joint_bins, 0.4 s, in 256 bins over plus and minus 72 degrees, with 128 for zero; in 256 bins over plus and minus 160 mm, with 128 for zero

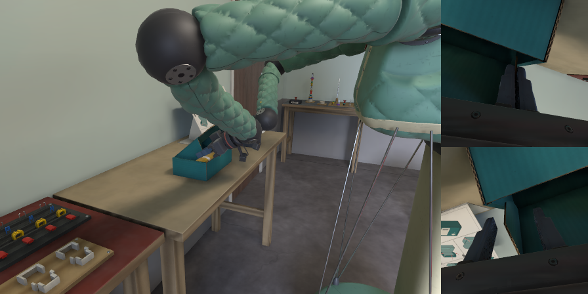R joints 75 37 -117 127 0 -94 123, 647 -108 880, 86 -12 -50, 20 97 11, 51. L joints 81 36 -124 125 -2 -80 122, 674 85 874, 86 -7 -51, 2 99 -10, 2. Torso joints 764. Base. Camera 296 978 1202, 31 -90 -30, -95 -32 0

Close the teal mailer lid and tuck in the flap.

139 129 128 143 151 129 107 119 128 128 128 128 128 128 128 0 128 128 128 128
